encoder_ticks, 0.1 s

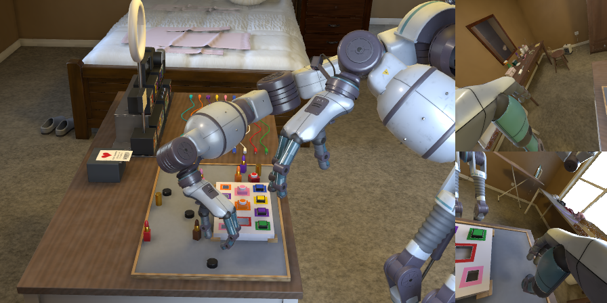R joints 91 19 -72 52 106 -87 -93, 805 -48 82, -1 1 -100, -52 85 2, 42, tips 22 27 153, 34 89 154, 9 89 154. L joints 97 48 -52 109 51 -105 63, 749 258 431, 0 0 -100, -94 -34 0, 119, tips 22 14 152, 30 -130 154, 6 -130 154. Torso joints 486. Camera 1245 1067 962, -34 -82 -46, -93 38 2
3079,2265,1226,2644,3250,1060,987,42,22,27,153,34,89,154,9,89,154,3157,2593,1452,3289,2631,850,2765,119,22,14,152,30,-130,154,6,-130,154,486

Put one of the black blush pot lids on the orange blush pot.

3097,2191,1213,2519,3238,1026,890,42,22,27,153,34,89,154,9,89,154,3158,2592,1453,3290,2632,848,2766,119,22,14,152,30,-130,154,6,-130,154,485
